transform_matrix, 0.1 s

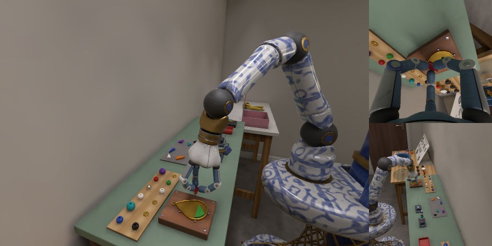R 466 307 66, 18 12 -98, -33 94 6, 11, tips 0 -12 133, 13 7 133, -12 8 132. Base. Camera 397 710 405, 24 -92 -32, -97 -25 1
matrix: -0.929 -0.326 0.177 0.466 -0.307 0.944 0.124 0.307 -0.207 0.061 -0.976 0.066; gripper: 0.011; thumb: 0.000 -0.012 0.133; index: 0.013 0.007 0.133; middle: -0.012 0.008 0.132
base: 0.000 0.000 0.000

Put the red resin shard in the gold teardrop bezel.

matrix: -0.863 -0.504 0.043 0.443 -0.503 0.864 0.031 0.328 -0.053 0.005 -0.999 0.055; gripper: 0.000; thumb: 0.000 -0.011 0.132; index: 0.007 0.005 0.129; middle: -0.007 0.007 0.130
